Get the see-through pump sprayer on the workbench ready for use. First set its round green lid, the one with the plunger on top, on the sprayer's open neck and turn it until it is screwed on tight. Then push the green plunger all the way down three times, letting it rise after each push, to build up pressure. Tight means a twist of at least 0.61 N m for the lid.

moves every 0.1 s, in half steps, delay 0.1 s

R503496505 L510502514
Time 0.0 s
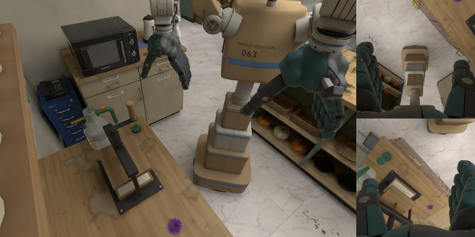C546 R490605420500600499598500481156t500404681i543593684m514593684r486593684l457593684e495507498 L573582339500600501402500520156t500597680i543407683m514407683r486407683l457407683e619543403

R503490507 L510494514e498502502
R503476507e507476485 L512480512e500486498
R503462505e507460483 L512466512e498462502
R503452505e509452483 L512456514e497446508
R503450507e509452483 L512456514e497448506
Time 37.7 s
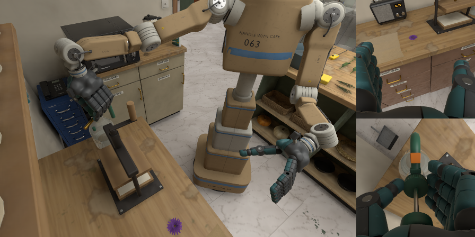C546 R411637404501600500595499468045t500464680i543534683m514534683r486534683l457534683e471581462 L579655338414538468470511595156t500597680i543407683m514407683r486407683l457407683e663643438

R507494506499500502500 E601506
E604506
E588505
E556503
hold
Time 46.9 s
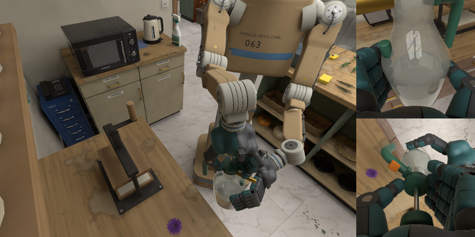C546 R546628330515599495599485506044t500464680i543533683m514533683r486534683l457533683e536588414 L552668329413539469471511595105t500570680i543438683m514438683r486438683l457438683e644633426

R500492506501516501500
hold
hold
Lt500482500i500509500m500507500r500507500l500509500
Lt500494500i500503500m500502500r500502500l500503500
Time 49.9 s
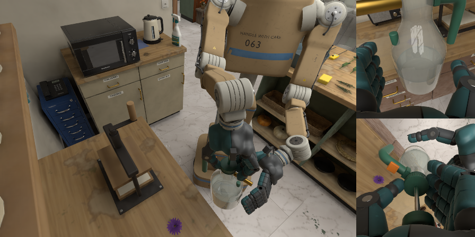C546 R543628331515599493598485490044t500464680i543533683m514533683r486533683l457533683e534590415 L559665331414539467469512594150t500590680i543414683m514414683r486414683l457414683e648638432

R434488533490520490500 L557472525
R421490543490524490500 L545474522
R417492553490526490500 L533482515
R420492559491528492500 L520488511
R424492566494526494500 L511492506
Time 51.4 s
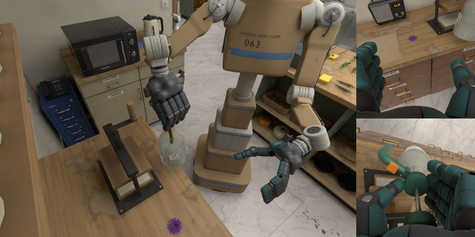C546 R492628383510597479570478432043t500464680i543533683m514533683r486533683l457533683e480608467 L574658337414538467469511594150t500590680i543414683m514414683r486414683l457414683e658643438

R438490580518526501500
R433490574518528501500
R428488567517530503500
R423488559517530503500
R418488549516530501500
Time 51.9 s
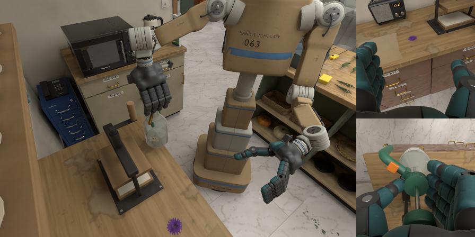C546 R474627404505600493551491414043t500464680i543533683m514533683r486533683l457533683e468595485 L574658337414538467469511594150t500590680i543414683m514414683r486414683l457414683e658643438

R414488539513532501500
R410488532509534503500
R408488522506534503500
R408490513504534504500
R412492501501534504500
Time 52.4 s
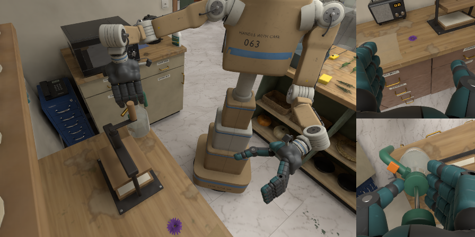C546 R449627413504600502522501402043t500464680i543533683m514533683r486533683l457533683e465586490 L574658337414538467469511594150t500590680i543414683m514414683r486414683l457414683e658643438

R415494492501536504500
R421496484500534506500
R425498477499534507500
R432502472497532506500
R440504472497530506500
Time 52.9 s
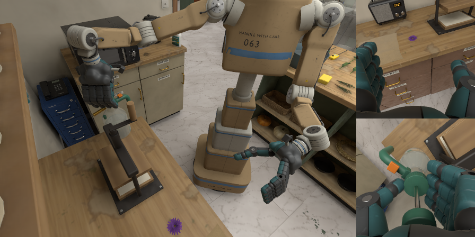C546 R424628410504600501488502401043t500464680i543533683m514533683r486533683l457533683e467584477 L574658337414538467469512594150t500590680i543414683m514414683r486414683l457414683e658643438

R453508476499526507500
R469512480500522506500
R483512489500514506500
R494512494500508506500
R503508500
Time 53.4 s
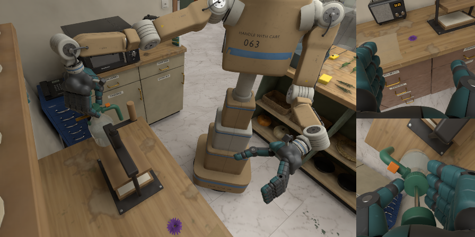C546 R411634403503600500466501406043t500464680i543533683m514533683r486533683l457533683e471578460 L574658337414538467469511594150t500590680i543414683m514414683r486414683l457414683e658643438

R509504503
R509500506
R510496507
R511496508
R510496507500502500500
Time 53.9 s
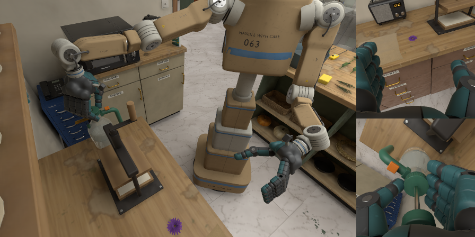C546 R410637402501600500464500407043t500464680i543533683m514533683r486533683l457533683e472578458 L574658337414538467469511594150t500590680i543414683m514414683r486414683l457414683e658643438

hold
hold
R510498507501500501500t500514497i500494498m500493498r500491497l500494498
R509496508t500505499i500498499m500498499r500497499l500498499
R509492508t500499500i500501500m500501500r500501500l500501500
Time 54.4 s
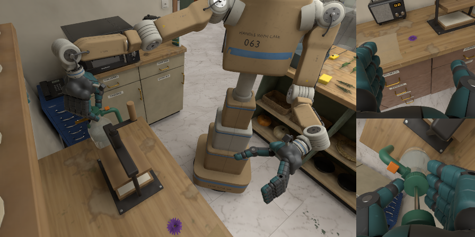C546 R410637402501600500464500407043t500464680i543533683m514533683r486533683l457533683e472578458 L574658337414538467469511594150t500590680i543414683m514414683r486414683l457414683e658643438

R509490506t500499500i500502500m500502500r500502500l500502500
Rt500499499i500502500m500502500r500502500l500502500
R509490506t500499500i500503500m500503500r500503500l500503500
R510492507499500501500t500495499i500506500m500506500r500506500l500506500
Rt500489500i500511500m500511500r500511500l500511500
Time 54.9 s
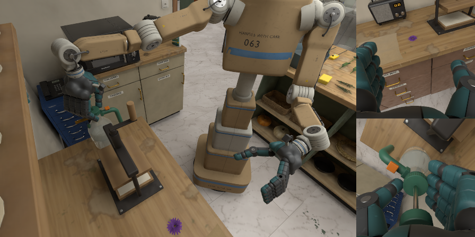C546 R410636402501600501464501407050t500460680i543535683m514535683r486535683l457535683e473577457 L574658337414538467469511594150t500590680i543414683m514414683r486414683l457414683e658643438

Rt500485499i500511500m500511500r500511500l500511500
Rt500486499
Rt500494500
R507494507t500499500
R507484507499498507500
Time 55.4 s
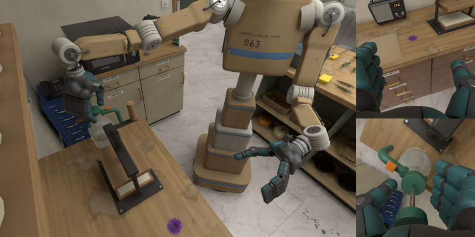C546 R410636402500600500464500407075t500446680i543547683m514547683r486547683l457547683e472578458 L574658337414538467469511594150t500590680i543414683m514414683r486414683l457414683e658643438

R510474507499494513500
R510462510499488521500t500502500
R511452508497484528500
R513448507497482531500
R511448506497482531500
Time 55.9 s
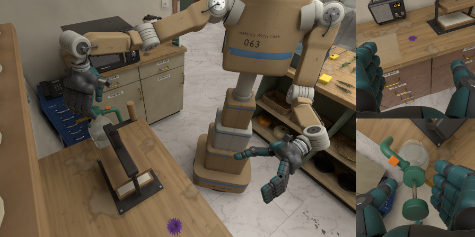C546 R410629403484599499472494404074t500448680i543547683m514547683r486547683l457547683e469585470 L574658337414538467469511594150t500590680i543414683m514414683r486414683l457414683e658643438

R509446506497482531500
R509448506497484531500
R509448506497484531500
R509448506499484530500
R508454497499484524500
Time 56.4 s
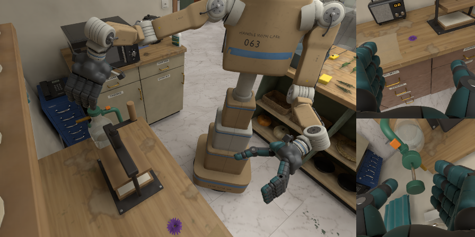C546 R412616403455589491492486401074t500448680i543547683m514547683r486547683l457547683e465585484 L574658337414538467469511594150t500590680i543414683m514414683r486414683l457414683e658643437

R508464483499488518500
R508476463499494513500
R508490449
R507502456
R507514470
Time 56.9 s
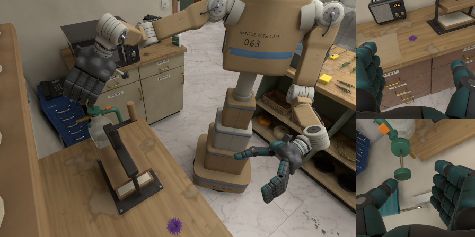C546 R413608396443581486502485401074t500448680i543547683m514547683r486547683l457547683e467588480 L574658337414538467469511594150t500590680i543414683m514414683r486414683l457414683e658643437

R506534489
R504552501
R503564506t500501500
R501568504t500500501
R503558503
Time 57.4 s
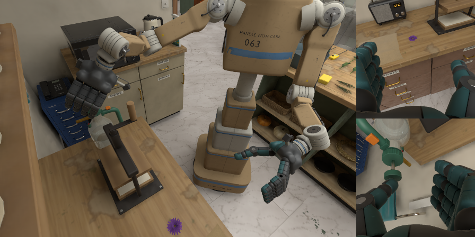C546 R414618391443581487503485401073t500449680i543547683m514547683r486547683l457547683e470595476 L574658338414538467469512594150t500590680i543414683m514414683r486414683l457414683e658643438

R503542503
R503530503
hold
Rt500498501
hold
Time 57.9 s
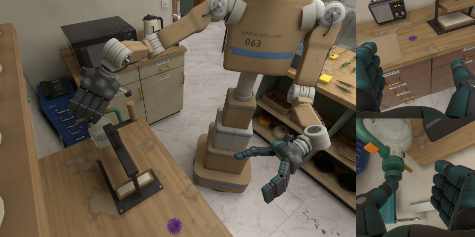C546 R414623391441580488503488401072t500450680i543547683m514547683r486547683l457547683e472599475 L574658338414538467469511594150t500590680i543414683m514414683r486414683l457414683e657642437

R501522504t500497501
R501488504t500497501
R500448503t500497502
R503414503
R506410506t500498501
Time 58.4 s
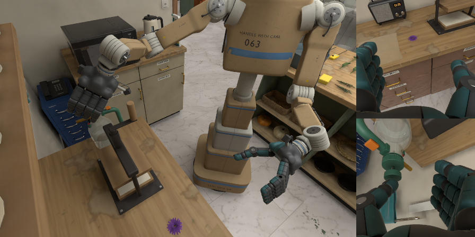C546 R413619391443581488503487401073t500449680i543547683m514547683r486547683l457547683e471596475 L573658337414539467469511594150t500590680i543414683m514414683r486414683l457414683e657643437

R506444506
R506488506
R503534506
R501566504t500501499
R501582504
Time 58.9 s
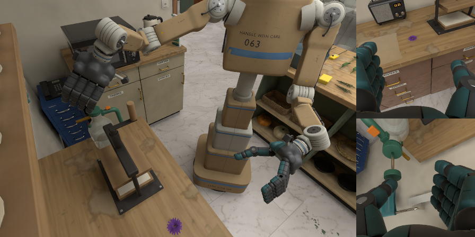C546 R414610391443581486503485401074t500447681i543547683m514547683r486547683l457547683e469591475 L574658337414538467469511594150t500590680i543414683m514414683r486414683l457414683e658643438

R501578504
R501554504
R503522503
R504486501t500499500
R503448500
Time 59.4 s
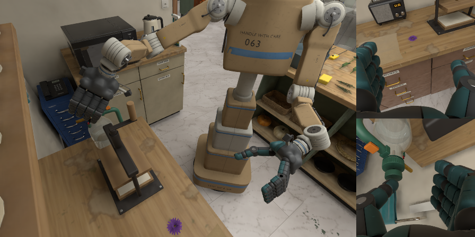C546 R413623392442580488503487401072t500450680i543547683m514547683r486547683l457547683e472598476 L574658338414538467469511594150t500590680i543414683m514414683r486414683l457414683e658642437

R501416501t500498500
R506414503
R507446504
R504488504
R501534504
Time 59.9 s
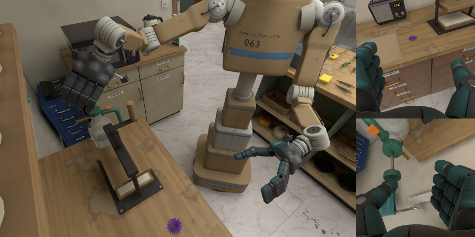C546 R414608391443581486503485401073t500448680i543548683m514548683r486548683l457548683e469590474 L574658337414538467469511594150t500590680i543414683m514414683r486414683l457414683e658643438

R501566504t500500501
R501584504
R503582503
R503554503
R503526503
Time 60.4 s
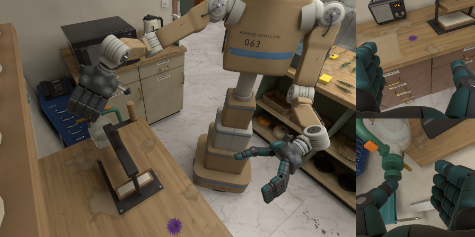C546 R413623391442581487502486401073t500449680i543547683m514547683r486547683l457547683e471598476 L574658337414538467469511594150t500590680i543414683m514414683r486414683l457414683e658643437

hold
hold
R503510503t500495501i500502500m500502500r500502500l500502500
R503494503t500489500i500508500m500508500r500508500l500508500
R503464503t500481500i500513500m500513500r500513500l500513500
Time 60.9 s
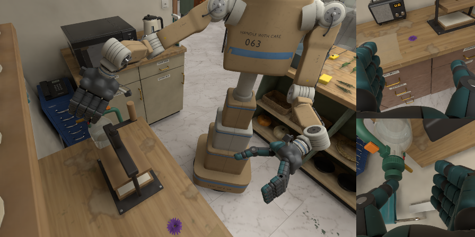C546 R413623391442581488503488401072t500450680i543548683m514548683r486548683l457548683e472598475 L574658337414538467469511594150t500590680i543414683m514414683r486414683l457414683e657642437

R506432506t500473499i500517500m500517500r500517500l500517500
R511420511497498500500t500473498
R521424518501494501500t500477498
R538440532509486503500t500486498
R555456546514478503500t500499500
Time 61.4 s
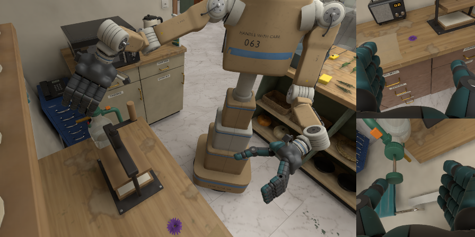C546 R415609393443581487505487401115t500425680i543565683m514565683r486565683l457565683e468590476 L574658337414538467469511594150t500590680i543414683m514414683r486414683l457414683e658643438

R565470553517476503500t500508501
R565476553517476503500t500511501
R551482542514482503500
R533486529510488501500
R517492514
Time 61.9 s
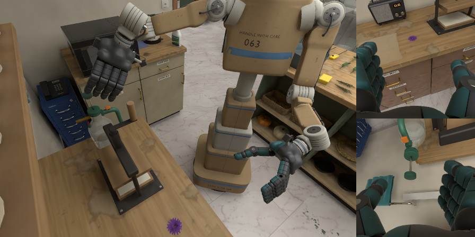C546 R430601405442580486525501403113t500427680i543566683m514566683r486566683l457566683e464582490 L574658338414538467469511594150t500590680i543414683m514414683r486414683l457414683e658643437

R507496507
hold
R503494506501500499500
hold
hold
